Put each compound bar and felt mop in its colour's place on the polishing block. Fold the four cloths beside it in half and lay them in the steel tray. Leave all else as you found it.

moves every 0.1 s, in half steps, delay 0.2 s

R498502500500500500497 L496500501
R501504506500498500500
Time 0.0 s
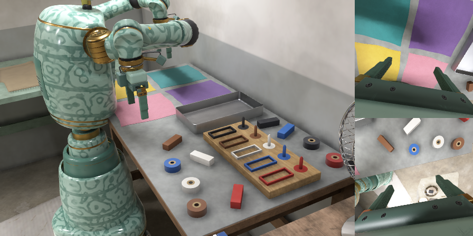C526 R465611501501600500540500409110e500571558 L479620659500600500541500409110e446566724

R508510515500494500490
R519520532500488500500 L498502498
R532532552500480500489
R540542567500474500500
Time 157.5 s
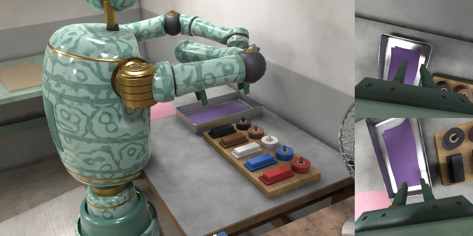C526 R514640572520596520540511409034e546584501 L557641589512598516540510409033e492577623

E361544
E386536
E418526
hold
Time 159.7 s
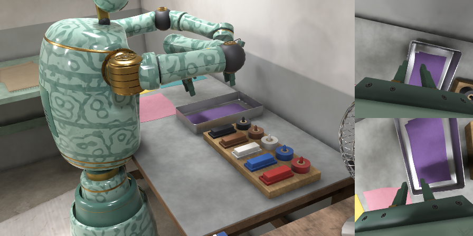C526 R502640601520596520540511409034e531584533 L545641618512598516540510409033e478577655

B500568500
B500568500
B500566499
B500564499
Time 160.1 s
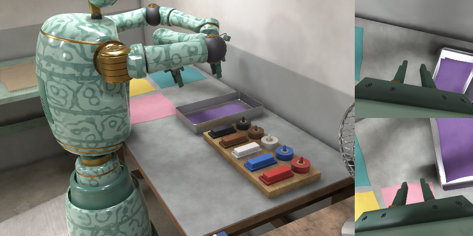C526 R489640630520596520540511409034e520584559 L532641647512598516540510409033e467577681

B501562499
B500557500
B499551501
B499544500
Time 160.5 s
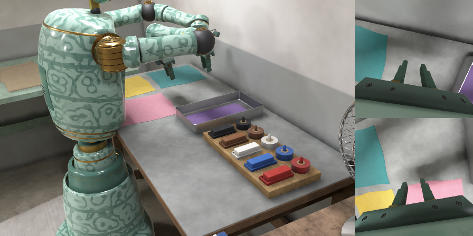C526 R478640653520596520540511409034e510582583 L521641670513598516540510409033e456575706

B500537500
R495498496500500500500 B500530500
B500523500
B500514500
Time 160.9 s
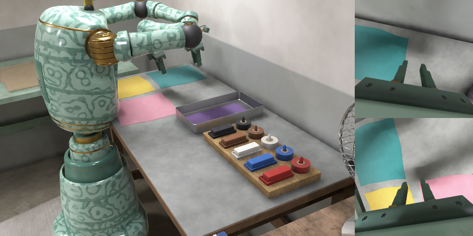C526 R473640667520596520540511409034e503582598 L516641684512598516540510409033e449576720

hold
R499500497
hold
hold
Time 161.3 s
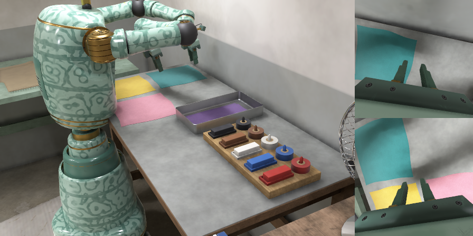C526 R471640671520596520540510409034e501582601 L514641688512598516540510409033e448576724

hold
hold
hold
R497502508500500500503 L495502509500500500503
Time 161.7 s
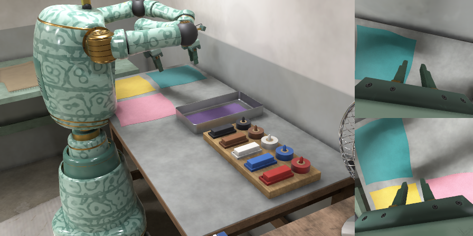C526 R471640671520596520540511409034e501582601 L514641688512598516540510409033e448576724

R495504521498500499506 L493504521498500499506
R492506542496500499500 L491506539496500499500
R490508558495500496504 L489508556495500496504
R489508568493500495500 L487508567493500495500
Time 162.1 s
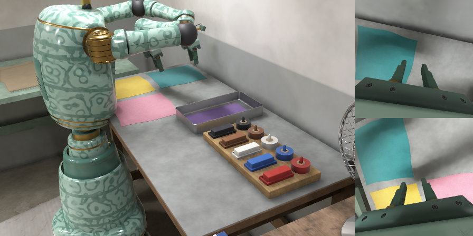C526 R470640674520596519540510409040e500582606 L514642691512598515540509409039e446576727

R487510574493500495504 L486510571492500497504
R486510576494500498500 L487510574494500498500
R487512574494500498500e457528563 L488514572495498496500
R490516566497498497500e460534554 L488518564495498496500
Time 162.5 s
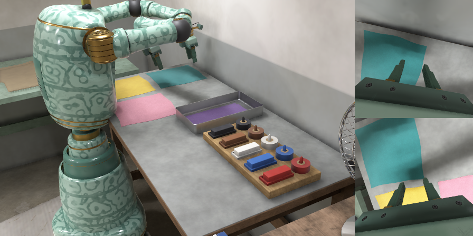C526 R468643691522597513540503408048e492582621 L512644707515598510540504408047e439578738

R490524558497498497500 L492526554496500499500
R496532543 L494532540498500499500
R498536531501500498503 L496536528498500499503
R499538521 L497536520
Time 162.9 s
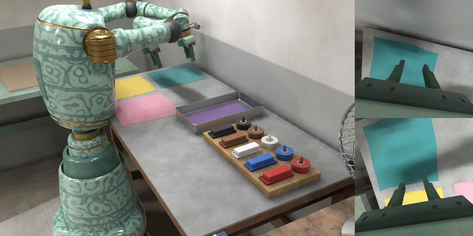C526 R467646702523597510541500409048e484587631 L511648718516598507540501408047e433582744

R496536518 L499534515
R498526512 L499524510
R498516506 L496516505
hold
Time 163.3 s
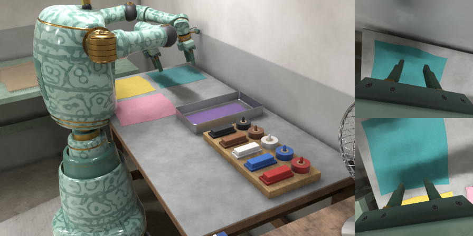C526 R467654707524597510540500409051e481592634 L511656723516599507540500408050e433585745

R498502499 L498502499
hold
hold
hold
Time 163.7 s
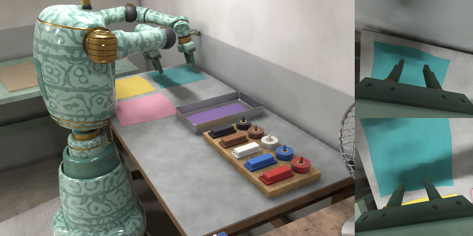C526 R467655708524596511541500409051e480593634 L511657723516598507540500408050e433586745

hold
R497500497 L494500498
R495500496
L494500498
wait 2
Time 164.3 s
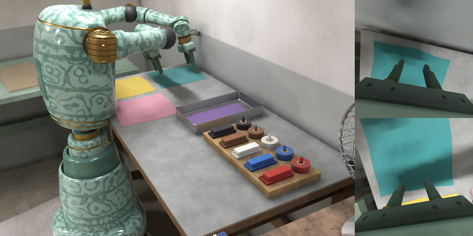C526 R467655708524596511541500409051e481593634 L510657723516598507540500408050e432586745

hold
R498504499500502500500 L496506499
R497512501 L498514499500502500500
R497524503500504500500 L500526500500506500500
R499534504500506500500 L500534500500506500500
R499532502500506500500 L499534497500506500500
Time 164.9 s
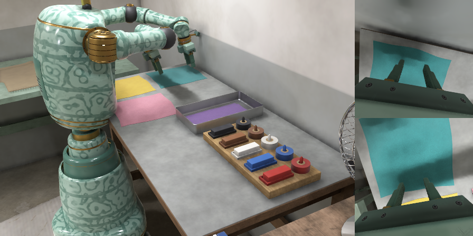C526 R467657708524597510540500408051e480595635 L511658723516598507539500408050e433587745

R498526499 L498528499
R497522497 L498522499
R497520497 L496518499
R497514497 L496512499
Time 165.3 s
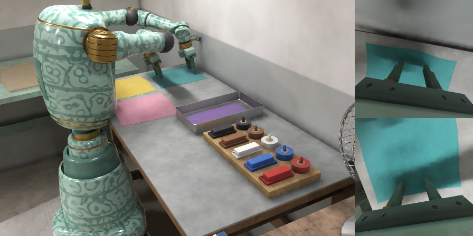C526 R467663709524597509537500407051e478598636 L511665724516599506536500407050e433591744

R498508499 L496508499
R498506499500500500497 L498506499501500498497
R498506499500500500490 L498506499500500500509
L496506499500500500500
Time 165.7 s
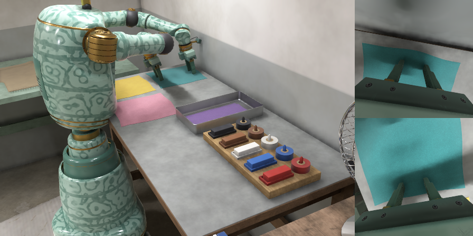C526 R467665709524596510536500407049e478599635 L511667724516598507536500407048e433592744

R499504497498500499509
hold
hold
hold
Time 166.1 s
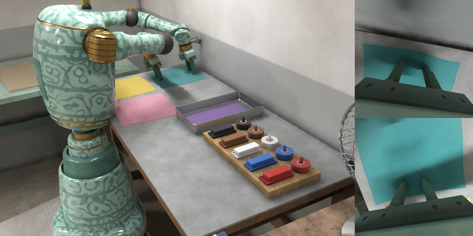C526 R467665709524596509536500407049e478599636 L511667724516598507536501407049e433592744

R498506499500500500494 L497506497500500500494
hold
hold
hold
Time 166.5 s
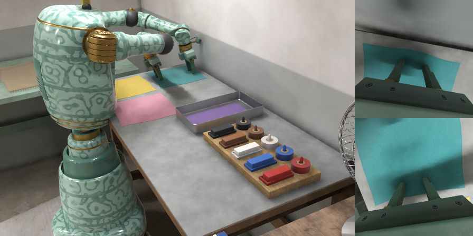C526 R467665709524596510536500407043e478599636 L511667723517598507536501407044e434592744

R499506497500500500493 L496506499498500499493
hold
hold
hold
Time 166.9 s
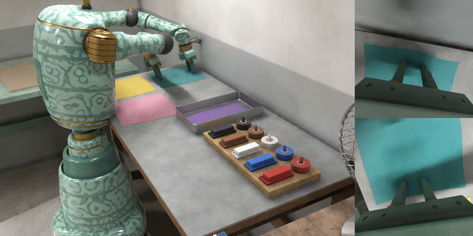C526 R467665709524596510536501407037e478599636 L511667723517598507536500407037e433592744

R499506496497500501494 L498506499499500502494
hold
hold
hold
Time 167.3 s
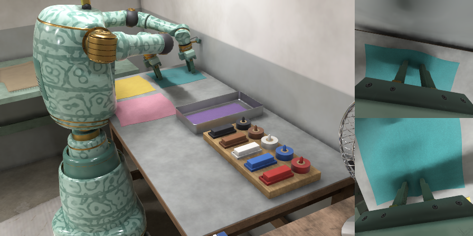C526 R467665709524597510536500407032e478599636 L511667724516599507537500407031e434592743

R499506497500500500493 L497506497501500498493
hold
hold
R499506496498500499500
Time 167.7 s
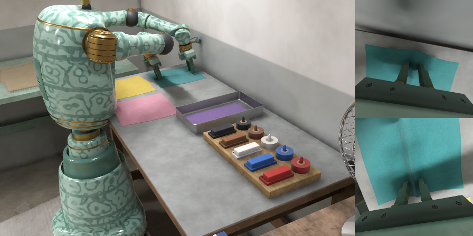C526 R467665709524597510536501407026e478599635 L511667724517598507537501407025e433592744

R499506496498500499493 L497506497499500502494
hold
hold
hold
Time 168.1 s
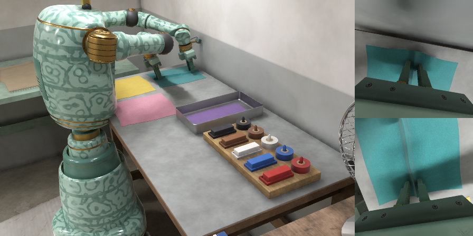C526 R467665709524597510536500407020e478599636 L511667723516598507537501407019e434592743

R501506498500500500493 L496506499498500499493
hold
hold
hold
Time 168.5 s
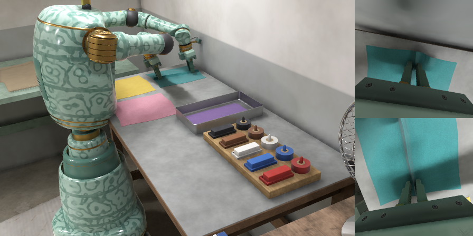C526 R467665709524597510536501407013e478599636 L511667723516598506537500407013e433592744

R501506496498500499494 L498506499500500500495
hold
R499506497500500500503
hold
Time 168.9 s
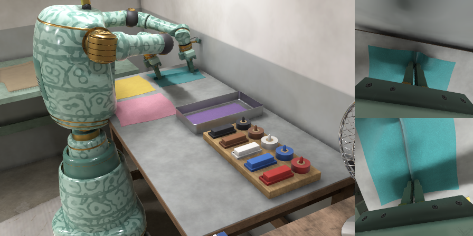C526 R467665709524597509536500407006e478599636 L511667724517598506537500407006e433592744

R499506497500500500495 L496506499500502500495
hold
hold
hold
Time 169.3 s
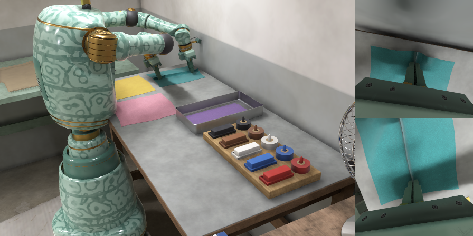C526 R467665709524597510536500407002e478599636 L511667724517598507536500407002e433592744

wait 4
R499498497 L496500499
R499490497 L496492499
R499474497 L497474497
R497458497 L495458496
R495450496 L493450495
R497448497 L495450496
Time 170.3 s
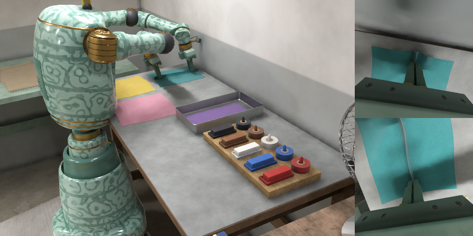C526 R467662709524597510536500407002e479596635 L511663723517598506536500407002e433589745

R497448497 L497450497
R497448497 L497450497
R497448497 L493450495e506486494
R497448497 L493450495e507486492
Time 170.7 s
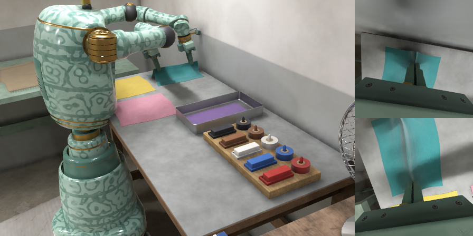C526 R467651708524597510536500407002e480589635 L511653723517598506536500407002e432583746

R494448494 L493450495e507484492
R491448488 L492448493500498500500
R488450481500498500500 L486450487
R485450476 L481450481
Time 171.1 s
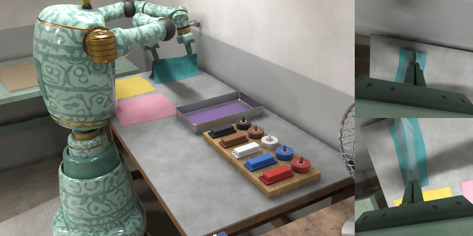C526 R466640707524597510537500407002e481582635 L510642722517598506536500407002e431578746

R481452470500498500500 L478452473502498501500
R478454467500496500500 L474454470502496501500
R476456464 L473458469499496502500
R478460467498496499500 L474462472499496502500
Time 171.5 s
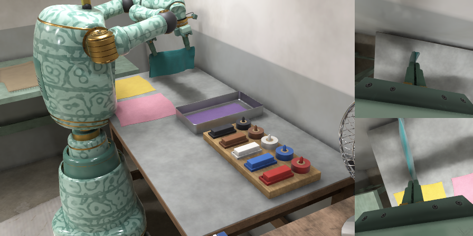C526 R463630702524596510538500407002e483573631 L507632718517598507538500407002e430571747

R483470475e508492488 L479470480
R489482483e506504494 L486482487500498500500
R494494492e506508496 L492492493
R497498497
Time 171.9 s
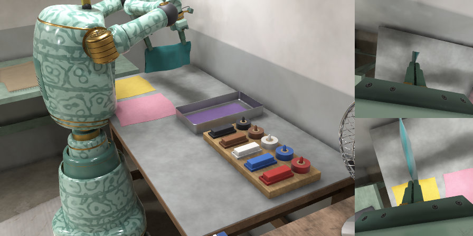C526 R459622696524596510540500408002e484568629 L502624713516598508540500408002e428567747

hold
hold
hold
hold
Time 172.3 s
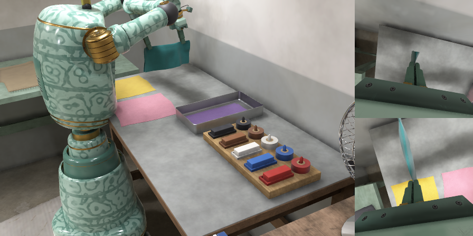C526 R459622696524596510540499408002e484567629 L502624713516598507540500408002e428567747

hold
L498502499
hold
hold
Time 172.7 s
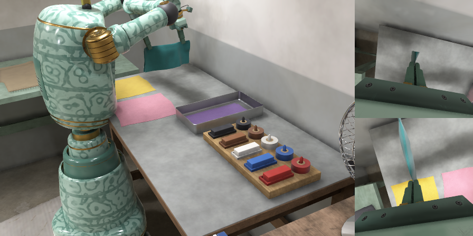C526 R459622696524596510540499408002e484567629 L502624713516598507540500408002e428567747

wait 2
B500495500
B500487500
B500477500
R500500494502500501500 B500468500
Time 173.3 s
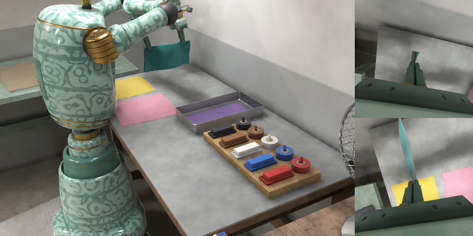C526 R460622695524596510540499408002e485567627 L503624713516598507540500408002e429567745

B500459500
B500451500
B500445500
B500439500
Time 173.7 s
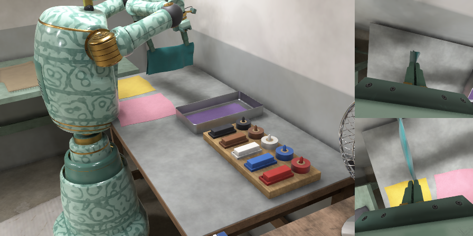C526 R466622682524597510540500408002e492568612 L508624699516598507540500408002e436567730

B500434500
R497500497 B500430501
B500428500
B500428500
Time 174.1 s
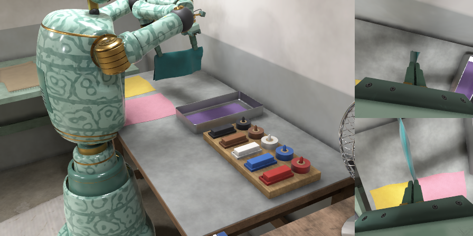C526 R476622658524597510540500408002e503568587 L519624676516598507540500408002e447567706

B500428501
B501431500
B500434500
B500439500
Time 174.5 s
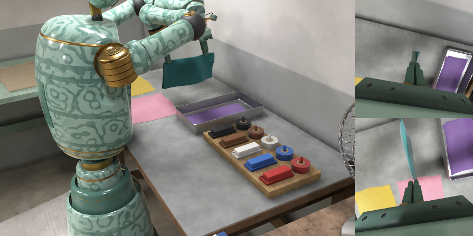C526 R490623628524597510540500408002e515569560 L533625645515599507540500409002e460568677

B500444500
B500451500
B500459500
B500468500
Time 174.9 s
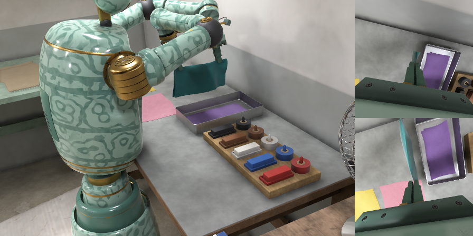C526 R498622608524596511540500408002e525569538 L541624625516598508540500409002e469568656

B500477500
B500486500
hold
hold
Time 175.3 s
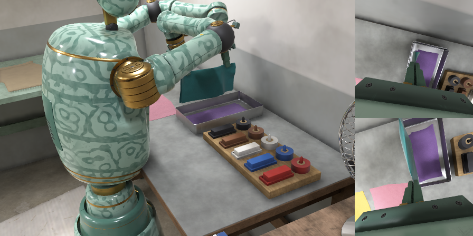C526 R503622596524596511540500408002e529569529 L546624614516598508540501409002e473568646

hold
hold
hold
hold
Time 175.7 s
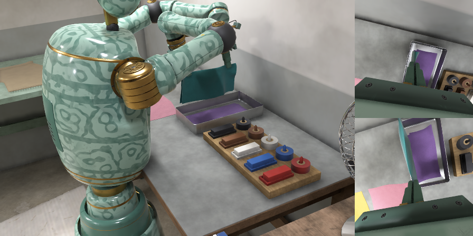C526 R503622596524596510540500408002e529569529 L546624614516598507540500409002e473568646

hold
hold
hold
hold
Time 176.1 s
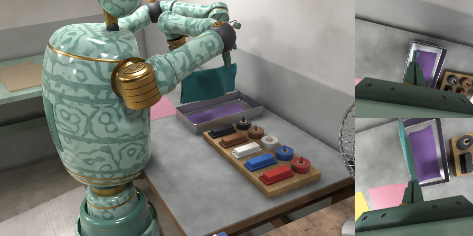C526 R503622596524596511540500408002e529569529 L546624614516598507540500409002e473568646

hold
hold
hold
hold
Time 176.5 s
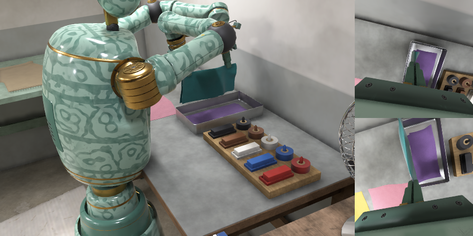C526 R503622596524596511540500408002e529569529 L546624614516598507540500409002e473568646

hold
hold
hold
hold
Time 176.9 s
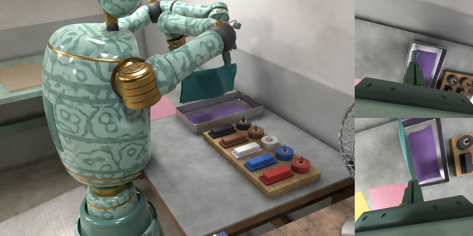C526 R503622596524596511540500408002e529569529 L546624614516598507540500409002e473568646

hold
hold
hold
hold
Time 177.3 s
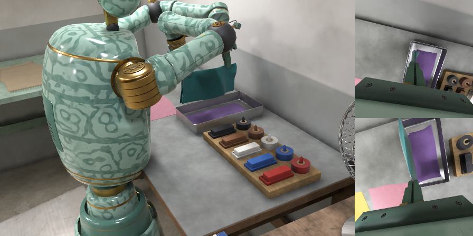C526 R503622596524596511540500408002e529569529 L546624614516598507540500409002e473568646

hold
R500504500 L500504500
R500512500 L500512500
R501526498 L501524498
R501536498 L501534498
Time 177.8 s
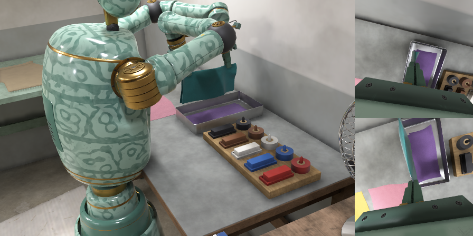C526 R503623596524596511540500408002e529570529 L546625614516598507540500409002e474569646

R503542499 L503542497
R501542496 L503542497
R503540491502500501500 L505538491
R508534484504500501500 L508532484502500501500
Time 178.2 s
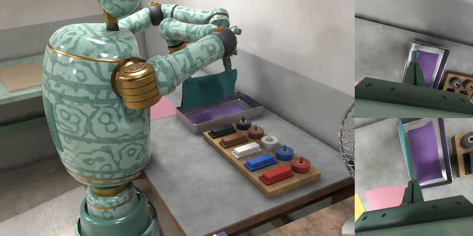C526 R504632596524597511540500408002e530575529 L547633613516598507540500408002e475573646

R510526476503500503500e521530476 L510526476504500501500
R512520472505500504500 L512520472506500502500
R510518472506500502500 L512516472508500503500
R510518472506500502500 L512516472508500503500
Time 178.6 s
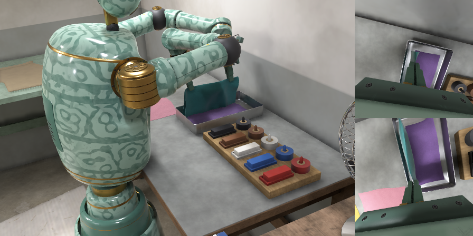C526 R505637592522597513540503408002e534581524 L548639610515598509540502408002e479576642

R510518472508500503500 L511518474508500503500
R512520472508500503500 L511520474508500503500
R511522474507500505500 L511520474508500503500
R509520475507500505500 L509520475509500503500
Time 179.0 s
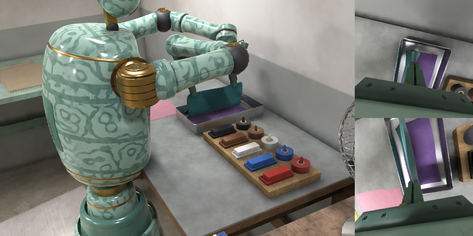C526 R508642586521596518540509409002e539585516 L551643603513598515540509409002e484577636

R509520474508500503500 L510520476509500505500
R509522474508500503500 L510520476507500505500
R510524476509500503500 L510522476508500503500
R508524477509500505500 L510524478509500503500
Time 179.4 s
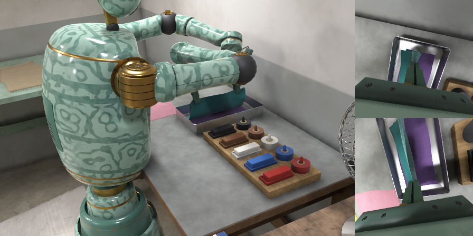C526 R510646581518595524540515410002e543591508 L553648598509597521540515410002e490578628

R508524477509500505500 L510524478509500503500
R508526477509500503500 L507524479509500503500
R507526479509500503500 L509524480509500503500
R507526479509500503500 L509526482509500503500
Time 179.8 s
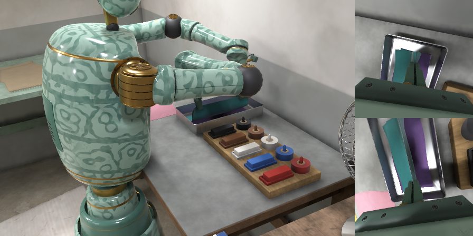C526 R512651577515594529539521411002e545598499 L555652594507596526539521411002e494581620

R507524481507500505500e500538458 L509524482509500503500
R506524483507500505500e499536461 L505522485508500503500
R503522486508500503500 L505520487508500503500
R502520488508500503500 L504518489506500502500
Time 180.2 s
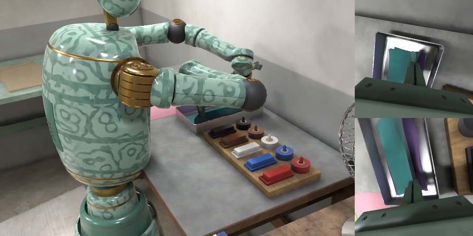C526 R514657573512593535538528412002e545605491 L557658590504594533539529412002e497584612

R501514490 L505514493506500502500
R500508494 L503510497
R499502497502498501500 L501504498
L500500500
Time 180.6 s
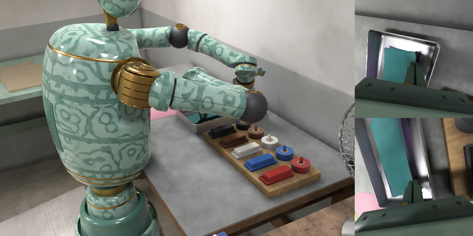C526 R515660571512591539538532413002e544608486 L558662588503593536538532413002e498587607

R498500499
hold
R498500499500500500518 L500500500500500500518
hold
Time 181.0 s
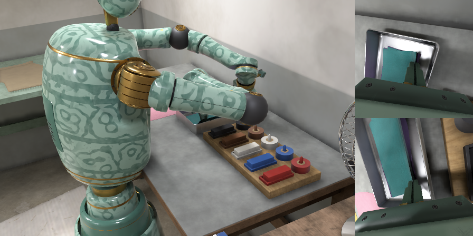C526 R515660571511591540539533414002e544609485 L558662588503593536538532413002e498587606

R500498500
L498498499
hold
hold
hold
